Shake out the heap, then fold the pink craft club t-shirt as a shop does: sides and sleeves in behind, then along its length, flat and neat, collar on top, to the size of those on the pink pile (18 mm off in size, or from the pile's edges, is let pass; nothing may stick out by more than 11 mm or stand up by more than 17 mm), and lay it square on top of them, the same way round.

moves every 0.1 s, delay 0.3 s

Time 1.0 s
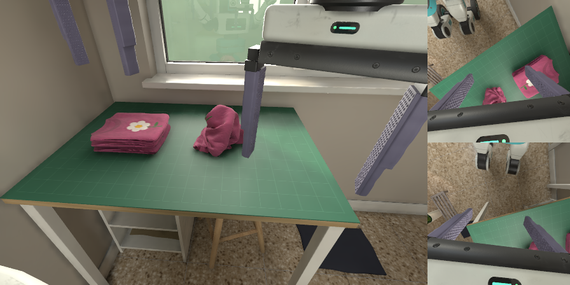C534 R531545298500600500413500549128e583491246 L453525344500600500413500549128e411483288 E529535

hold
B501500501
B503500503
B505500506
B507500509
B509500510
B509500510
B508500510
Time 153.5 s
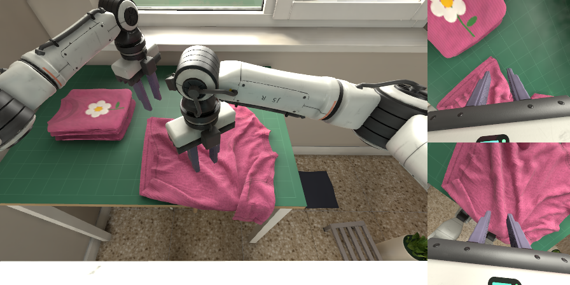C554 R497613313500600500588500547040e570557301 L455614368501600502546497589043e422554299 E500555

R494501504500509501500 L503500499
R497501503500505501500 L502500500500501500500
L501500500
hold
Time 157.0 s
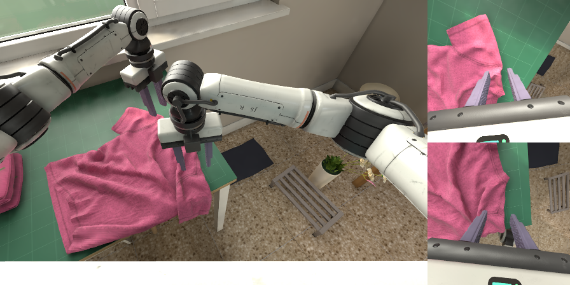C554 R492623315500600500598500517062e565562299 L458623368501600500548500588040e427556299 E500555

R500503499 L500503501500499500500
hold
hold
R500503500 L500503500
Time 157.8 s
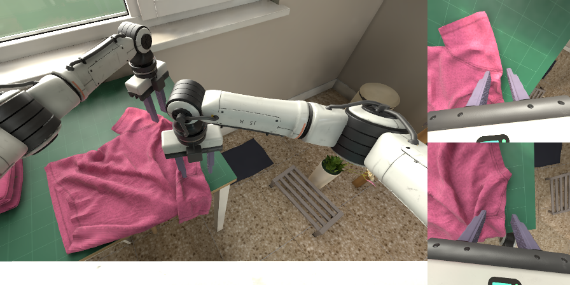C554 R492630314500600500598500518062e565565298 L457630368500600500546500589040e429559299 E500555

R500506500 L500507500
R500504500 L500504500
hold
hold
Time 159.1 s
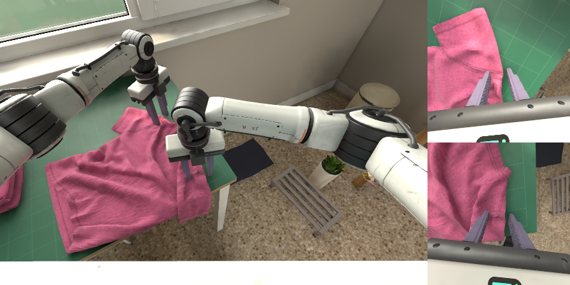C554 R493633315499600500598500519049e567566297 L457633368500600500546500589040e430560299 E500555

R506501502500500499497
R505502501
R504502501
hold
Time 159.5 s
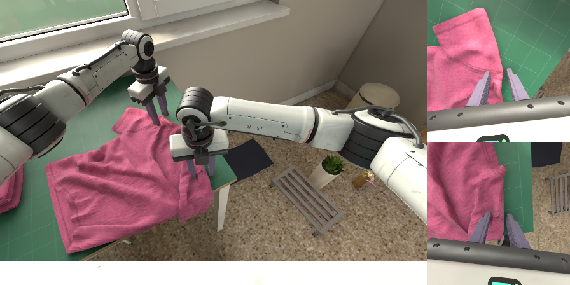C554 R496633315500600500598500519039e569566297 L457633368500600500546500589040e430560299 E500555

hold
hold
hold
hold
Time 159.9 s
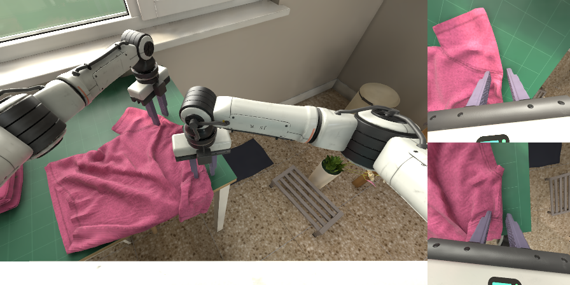C554 R497633315499600500598500519036e570566297 L457633368500600500546500589040e430560299 E500555

R501501500500500499495 L499501499500500500495
R500502500500500499490 L499501499500500500489
L498501498
R499502500500500500486 L498501497500500500483
hold
R499502500500500499493 L499501498500500500478
L499502498
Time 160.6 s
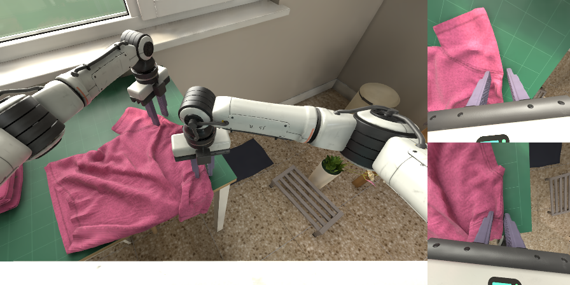C554 R496633315499600500598500519021e569566297 L457633368500600500546500589040e429560298 E500555

R499502500500500499496 L499501498500500500484
R498502500 L499501499
R498502499500500500497 L499502499500500499495
R498502499 L499502498
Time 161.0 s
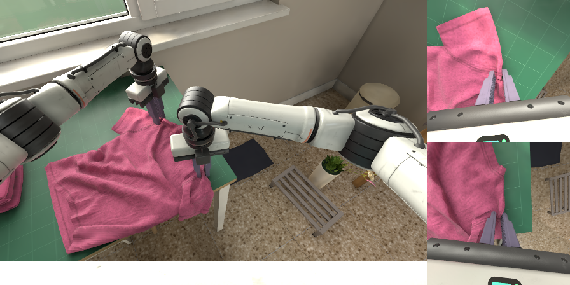C554 R496633315500600500598500519010e569566297 L456633367500600500546500589012e427561298 E500555

R498502499500500500495 L499502498500500500495
L499502497
R497502499
R497502499499500500500 L499502498
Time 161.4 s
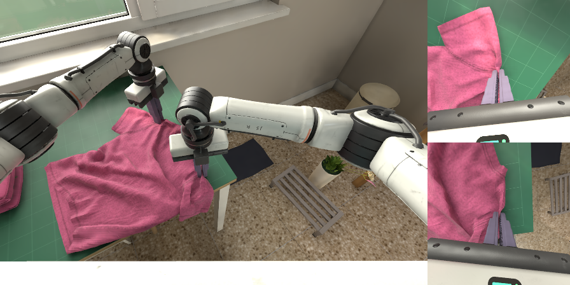C554 R495633315500600501598500519002e568566297 L456633366500600500546500589003e426562297 E500555

hold
L499502499
hold
hold
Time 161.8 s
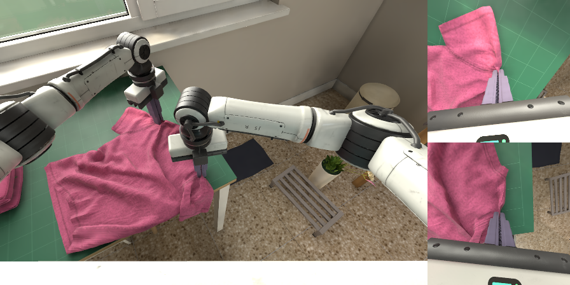C554 R495633315500600500598500518002e567566297 L455633365500600500546500589003e425562297 E500555

R498496499 L499496498
R497489498 L498489497
R498480498 L498480497
R498474497 L500473497
R498471497 L500471497
R498471498 L499471496
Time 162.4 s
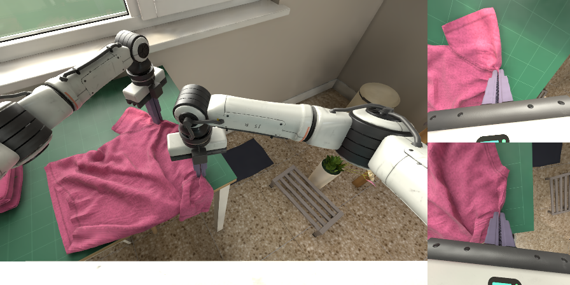C554 R494630314500600500598500519002e567564298 L455630364500600500546500589003e423561296 E500555

R498471498 L499471496
R498472497 L499472496
R499478497e497481506 L499477497
R499484498e500482505 L500484498
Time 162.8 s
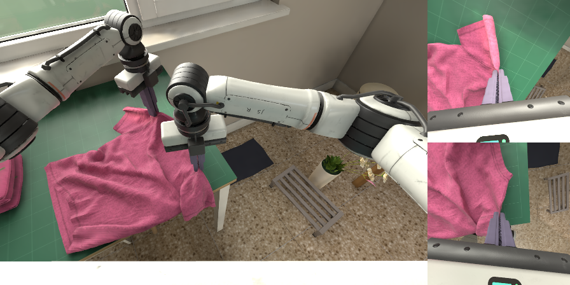C554 R493618314500600500598500518002e567558300 L455618363500600500546500589003e419557297 E500555

R499492500e500489503 L500492499
R500498500e500497501
Le498497500
hold
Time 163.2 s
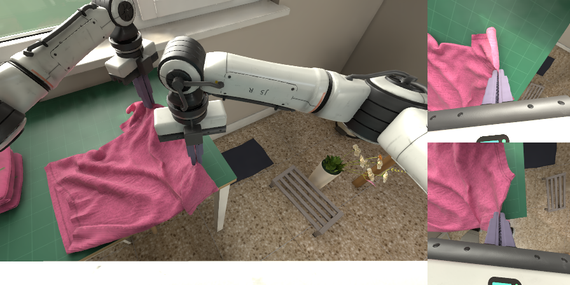C554 R493609313500600500598500519002e566552302 L454609362500600500546500589003e418554297 E500555

hold
hold
hold
hold
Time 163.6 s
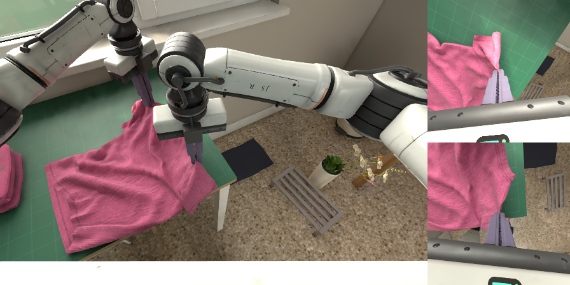C554 R493609313500600500598500519002e566552302 L454608362500600500546500589003e418553297 E500555

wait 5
R500497500501499499500 L499497499
R500493500501497499500 L498494499501500499500
R500488500501495499500e499486503 L496490498
R501484501501494499500e499479504 L495487497501499499500
R502480501501492498500e497476504 L494482497502499499500
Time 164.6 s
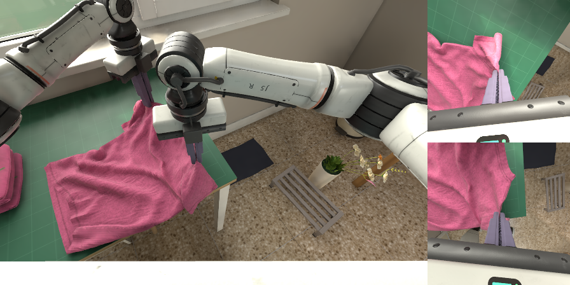C554 R493607313501600501598499521002e566551302 L454607361500600500546499589003e416553297 E500555

R502477501501490497500e498475503 L493479496503499498500
R503472502502488497500e496469503 L493475494503499497500
R504469504503487496500e499464502 L492472493503499497500e490499497
R506467504503485496500e500463500 L492470493503499498500e482484494
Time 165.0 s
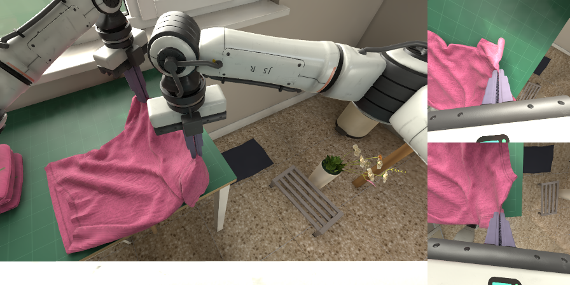C554 R493599313503600503595496532002e565541304 L451600360502600504545496589003e412551295 E500555

R507466505503484496500e501461498 L493468493503499498500e480475494
R507467505503485496500e502464496 L494467493503498497500e481477493
R507467506503485496500e502464494 L497468494503498496500e485481493
R508468507504485495500e502465492 L498468495504498497500e487483494
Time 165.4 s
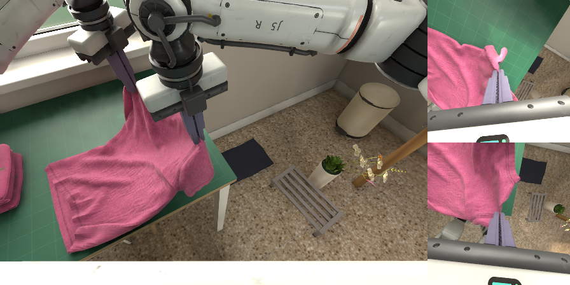C554 R496585315508599509585489552002e565525304 L448587357506599509543489590002e404546293 E500555

R509468508506486495500e502470492 L500467496506497497500e487481493
R510470509507486494500e504469490 L501466496508495497500e486484491
R511470511507487494500e506470489 L503466495509494496500e487489491
R513471513508487494500e508477490 L504466494510494496500
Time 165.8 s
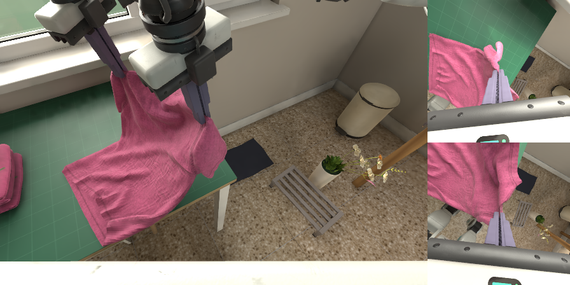C554 R499571318511598518571479568002e566510301 L447573355510598516539481590002e398537290 E500555

R514472514508487494500e511482491 L504466494511493496500
R515472514508487495500e513477487 L505466493511493496500
R516472514508487494500e515476485 L506466492510493496500
R517472514509487494500 L506468491510493497500
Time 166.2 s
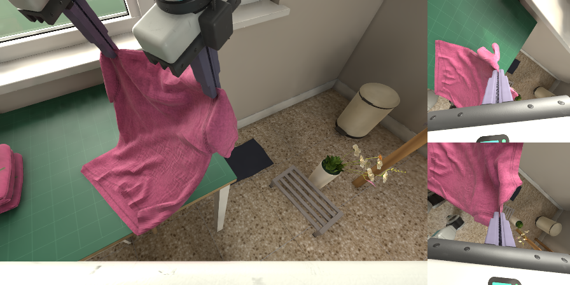C554 R505558323515594531553466577002e569500296 L448558352513594532529465589002e393533286 E500555

R518472515509487495500 L506469492510494498500
R519471515509488495500 L508470493511494498500
R520471514510489496500 L511470493511493499500e501483499
R522471514511489496500 L515471493510493500500e504475500
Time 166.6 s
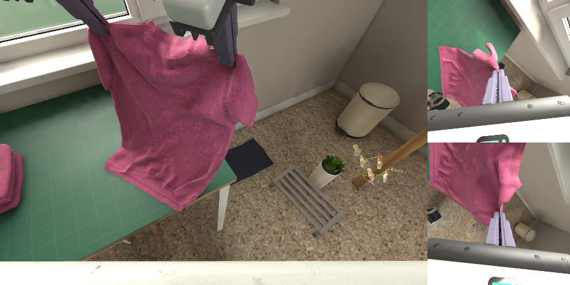C554 R512546329514588546534452581002e577492291 L451544349513587548518450585002e391529284 E500555

R524471515511489497500 L519472494510493500500e508476503
R525472515511490497500 L521474496510494500500e511476504
R525473514510490497500 L521476496509494500500e513475504
R522476512509491497500 L520479496508495499500e513476503
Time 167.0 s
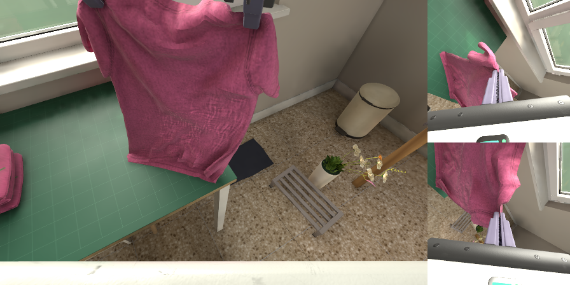C554 R521533336510578561518438576002e589490285 L457531346508578563509437577002e392520284 E500555

R520479510508493498500 L519482497508496499500e512478501
R517483509507494498500 L515486498507496500500e512481501
R515486507505495498500 L512489498505497500500e511483500
R511490505504496499500 L509492499503498500500e507486499
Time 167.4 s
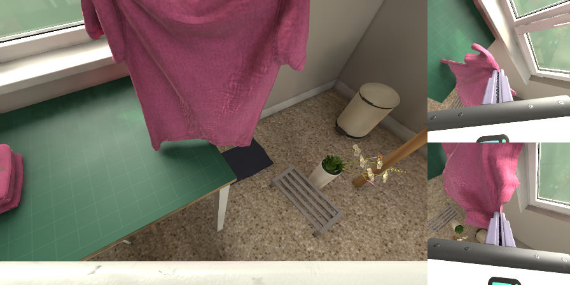C554 R531523341504569572505428569002e601491279 L466522344503569572503427569002e398510285 E500555

R507493504 L506494499502498500500e505488498
R503497502501499500500 L503497499
L501499500501500500500
L500500500
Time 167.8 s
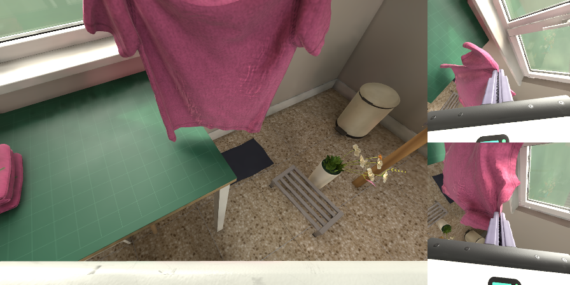C554 R536518343500564576500424564002e607493276 L470518344500565576500424565002e401504285 E500555

hold
hold
hold
hold
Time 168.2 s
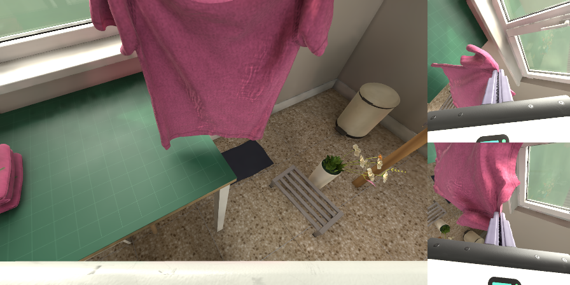C554 R537518343500564577500423564002e608493276 L470518343500564577500423564002e402503285 E500555

hold
B500500501
B498500509
B495500522
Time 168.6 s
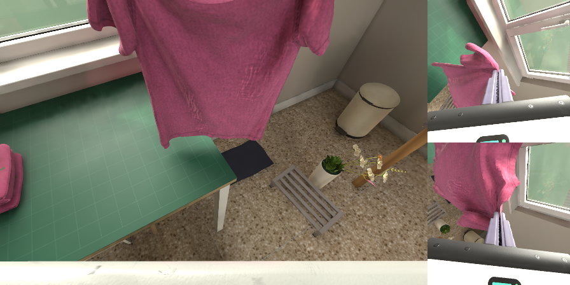C554 R536518343500564577500423564002e608493276 L470518343500564577500423564002e401503285 E500555

B492500537
L498499499 B490500550
R498500500 B487499561
B486499568
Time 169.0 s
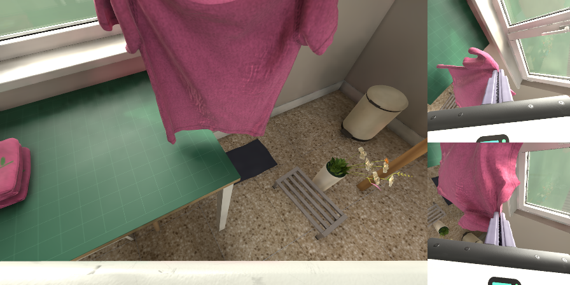C554 R536518343500564576500424564002e608493276 L470518343500564577500423564002e401503285 E500555

L499500499 B485499571
R500499500 L499500499500499500500 B485499571
B486499568
B487499562
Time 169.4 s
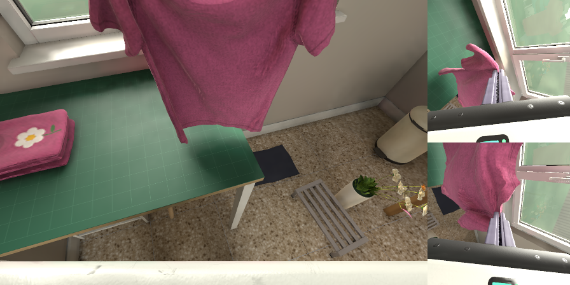C554 R536518343500564577500423564002e607493276 L470518343500564577500423564002e401503285 E500555

B489499553
B491500541
R501500500 L501500501 B494500528
L502500501 B497500513
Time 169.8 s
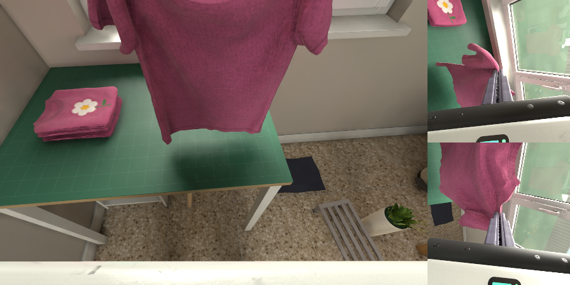C554 R536518344500564577500423564002e607493276 L470518343500564577500423564002e401503285 E500555

R502500500 B495500502
B484500499
L500499499500500500500 B469500499
B456500500
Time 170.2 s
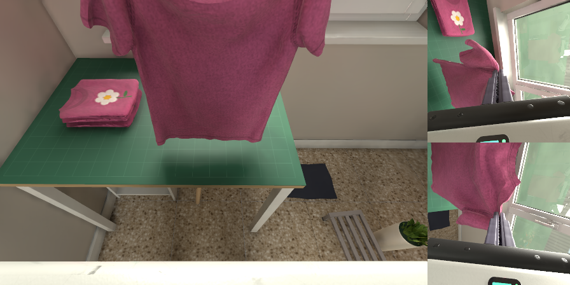C554 R536518343500564577500423564002e607493276 L470518343499564577500423564002e402503284 E500555

B446500500
B441500501
B439500500
B442500500
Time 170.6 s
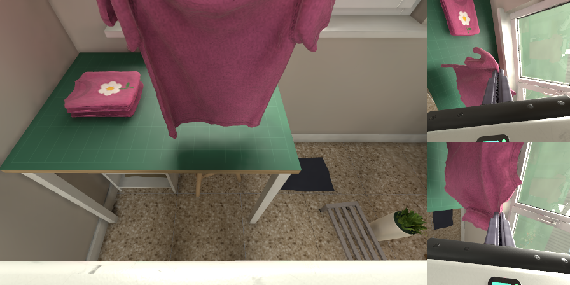C554 R536518343500564577500423564002e608493276 L470518343499564577500423564002e402503285 E500555

B447500500
B456500500
B468500500
B482500500
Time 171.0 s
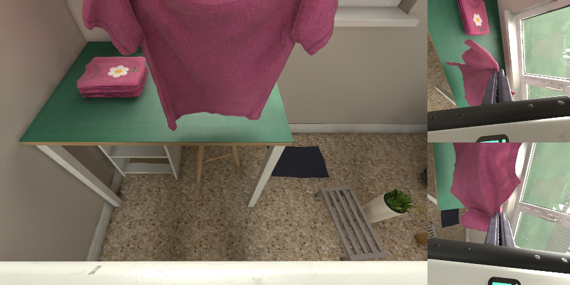C554 R536517343500564577500423564002e608493277 L470517343499564577500423564002e402503285 E500555

hold
hold
hold
hold
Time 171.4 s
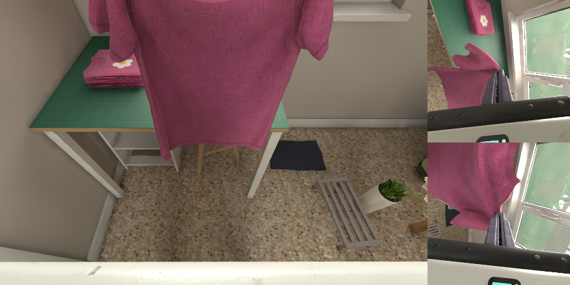C554 R536517343500564577500423564002e608493277 L470517343499564577500423564002e402503285 E500555

hold
hold
hold
hold
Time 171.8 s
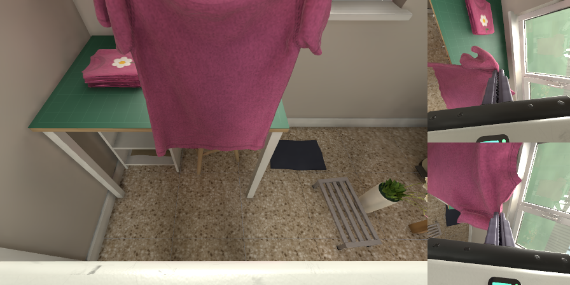C554 R536518343500564577500423564002e608493276 L470518343499564577500423564002e402503285 E500555

hold
hold
hold
hold
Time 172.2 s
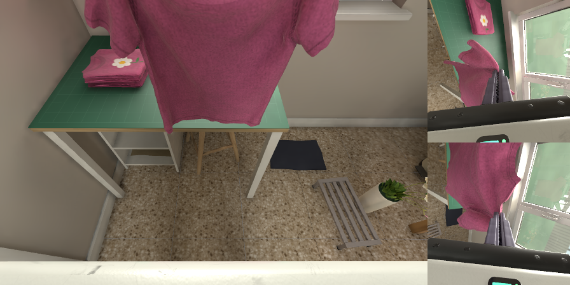C554 R536518343500564577500423564002e608493276 L470518343499564577500423564002e402503285 E500555

E500495
E500474
E500447
E500427
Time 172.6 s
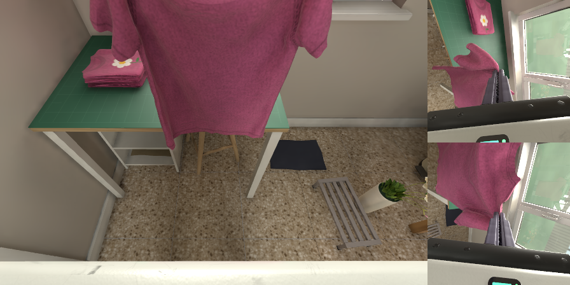C554 R536518343500564577500423564002e608493276 L470518343499564577500423564002e402503285 E500555

E500428
E500450
hold
hold
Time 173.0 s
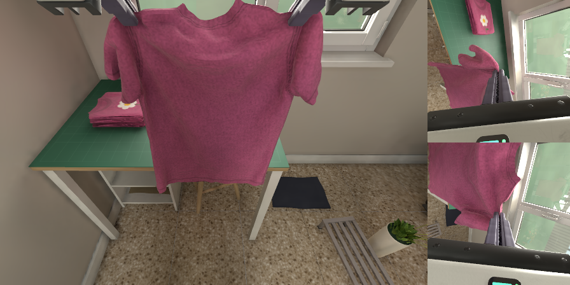C540 R536523340500564577500423564002e608498273 L470523340499564577500423564002e402508281 E500540

hold
hold
hold
hold
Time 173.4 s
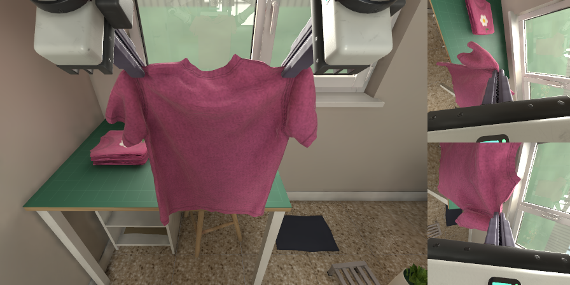C534 R536525340500564577500423564002e608500273 L470525339499564577500423564002e402510281 E500535

hold
hold
hold
hold
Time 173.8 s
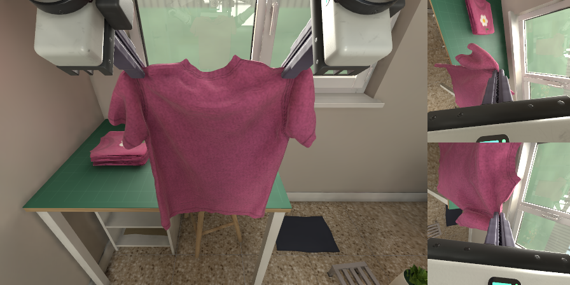C534 R536525340500564577500423564002e608500273 L470525339499564577500423564002e402510281 E500535

hold
hold
hold
hold
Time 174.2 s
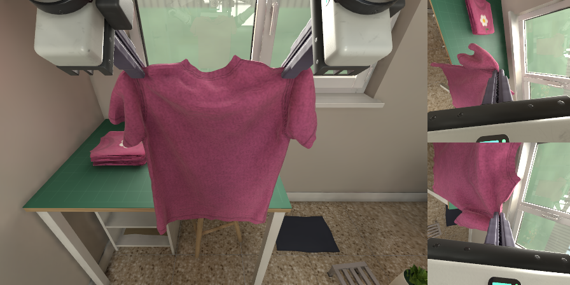C534 R536525340500564577500423564002e608500273 L470525339499564577500423564002e402510281 E500535

hold
hold
hold
hold
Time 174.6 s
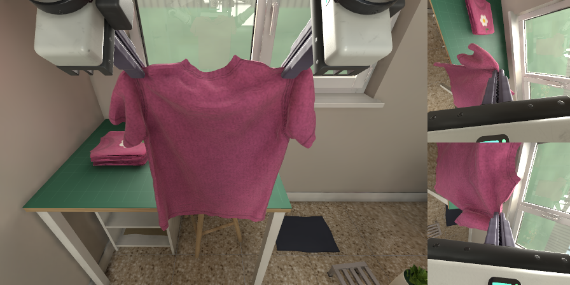C534 R536525340500564577500423564002e608500273 L470525339499564577500423564002e402510281 E500535

hold
hold
hold
hold
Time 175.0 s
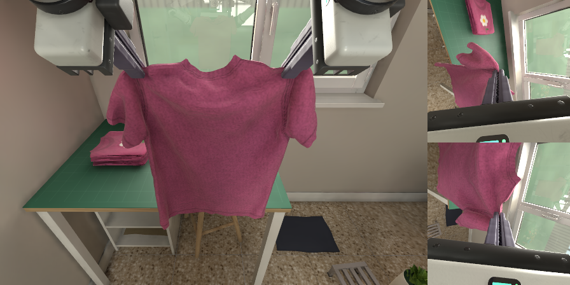C534 R536525340500564577500423564002e608500273 L470525339499564577500423564002e402510281 E500535

hold
hold
hold
hold
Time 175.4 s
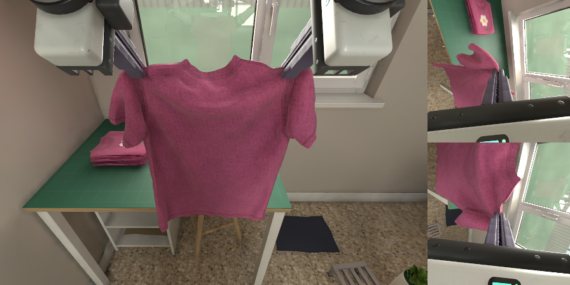C534 R536525340500564577500423564002e608500273 L470525339499564577500423564002e402510281 E500535

hold
R500505500498500500500 L499505500498500500500
R500512500495500500500 L499512500495500500500
R500521500492500500500 L498521500492500500500
R500529499489500500500 L498529499489500500500
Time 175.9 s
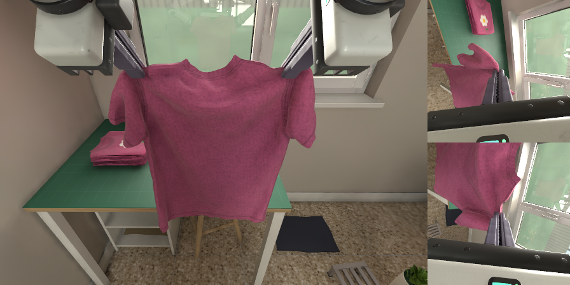C534 R536525340499565576500424565002e607500273 L470526339499565576500424565002e402511281 E500535

R500536499486500499500 L498535499486500500500
R500539499484500499500 L497539499484500500500
R500540499484500500500 L497540499484500500500
R500539499484500500500 L497540499484500499500
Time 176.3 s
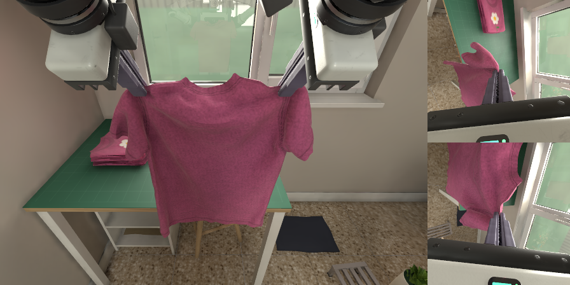C534 R536537339500576565500435576002e606504276 L469537339499576565500435576002e402515283 E500535

R500538499484500500500 L498539499484500499500
R500538499484500500500e494512511 L498538500484500500500e504512506
R500538499484500500500e492512511 L498537500484500500500
R500536499484500500500 L498536499484500500500
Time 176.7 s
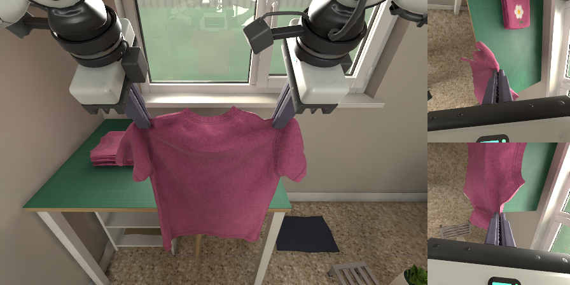C534 R536554339500590544500456590002e604510282 L468555339500590544499456590002e402522286 E500535

R500535500484500500500 L498536499484500500500
R500534500484500500500 L498534500484500500500
R500531500486500500500 L498530500486500500500
R500526500488500500500 L499526500488500500500
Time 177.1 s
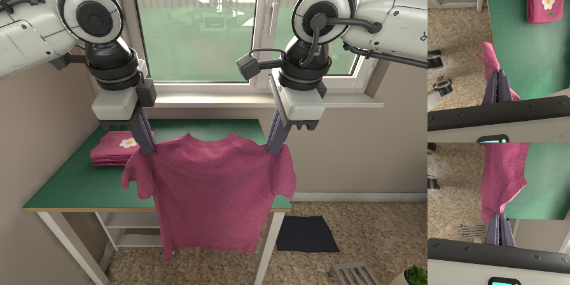C534 R536570339500598521500479598002e600516287 L467571339500598521499479598002e405528289 E500535

R500518500491500500500 L499519500491500500500
R500512500494500500500 L500511500494500500500
R500506500 L500505500
hold
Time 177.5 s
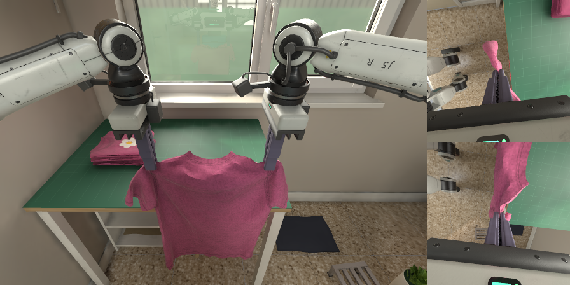C534 R536582339500600502500498600002e595522291 L467582339500600502499498600002e409533292 E500535

hold
hold
hold
hold
